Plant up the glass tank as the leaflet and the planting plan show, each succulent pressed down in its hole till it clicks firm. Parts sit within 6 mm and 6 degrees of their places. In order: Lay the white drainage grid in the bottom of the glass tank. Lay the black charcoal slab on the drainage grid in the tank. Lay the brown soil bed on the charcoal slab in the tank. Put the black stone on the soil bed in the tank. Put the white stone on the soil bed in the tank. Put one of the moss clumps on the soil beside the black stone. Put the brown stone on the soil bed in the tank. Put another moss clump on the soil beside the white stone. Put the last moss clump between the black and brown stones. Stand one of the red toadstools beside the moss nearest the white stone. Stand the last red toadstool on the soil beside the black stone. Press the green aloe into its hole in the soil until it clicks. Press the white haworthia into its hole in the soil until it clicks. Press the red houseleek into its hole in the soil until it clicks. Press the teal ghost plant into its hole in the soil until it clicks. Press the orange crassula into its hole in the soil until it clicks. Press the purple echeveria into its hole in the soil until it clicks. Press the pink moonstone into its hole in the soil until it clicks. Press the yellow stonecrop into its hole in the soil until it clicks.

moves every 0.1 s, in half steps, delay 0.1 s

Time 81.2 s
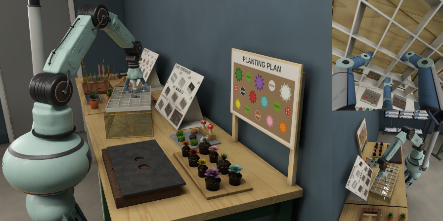C518 R447616684500600500496500600064t500456647i533518647m466518646e417510617

R500510498
R500510500
R500510500
R500510500
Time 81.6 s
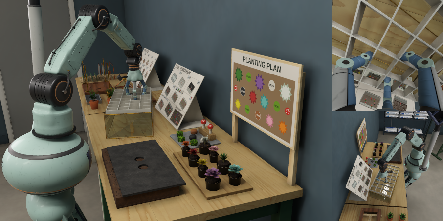C518 R448619684500600500496500600064t500456647i533518647m466518646e417511617

R500510500
R500506500
Ri483479490m516480492
hold
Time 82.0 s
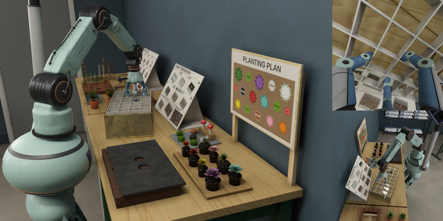C518 R448621684500600500496500600064t500456647i533518647m466518646e418512618

hold
R500516500
R498534500
R498546500
